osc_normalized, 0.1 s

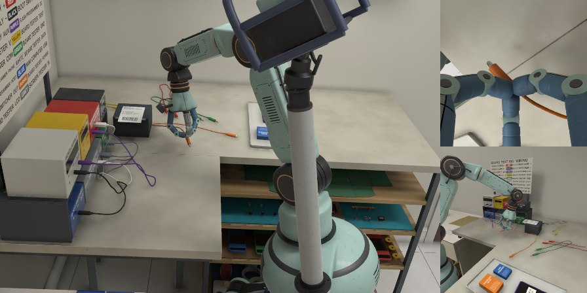R 361 -155 915, -23 17 -96, 58 -77 -28, 1, tips 0 -9 130, 7 2 133, -9 2 133. Base. Camera -117 1117 1683, 24 -83 -51, -95 -31 6

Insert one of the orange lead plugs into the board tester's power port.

[0.025, 0.119, -0.007, 0.012, -0.039, -0.217, 1.00, 0.000, 0.000, 0.000, 0.000, 0.000, 0.000, 0.000, 0.000, 0.000, 0.000, 0.000, 0.000]
